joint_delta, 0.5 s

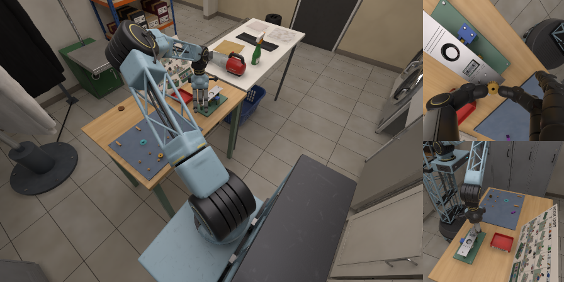R joints 14 61 -52 87 50 64 152, 566 -520 84, -7 8 -99, -62 78 10, 17, tips 0 -22 158, 30 95 176, 0 18 160, -30 94 176. Torso joints 579. Base. Camera -16 145 863, 36 -47 -81, -80 -60 0

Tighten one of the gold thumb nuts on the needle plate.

R501501499498502504517505t500497500i500500500m500503500r500500500 B500500500
